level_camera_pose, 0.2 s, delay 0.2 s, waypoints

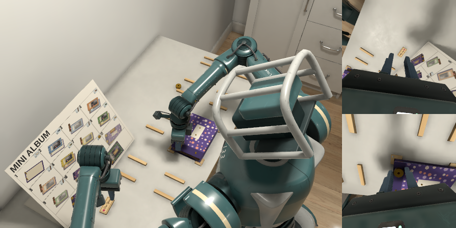R 25 1106 763, -1 100 -1, 13 1 99, 31. L -200 965 479, 0 100 -1, -100 0 4, 30. Base. Camera 1149, 0 77 63, 100 0 0
R506777441499600499513501599031 L450741370500600499400500504030 B500500500

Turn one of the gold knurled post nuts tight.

R506777441500600499483501599000 L450741370500600499400501505030
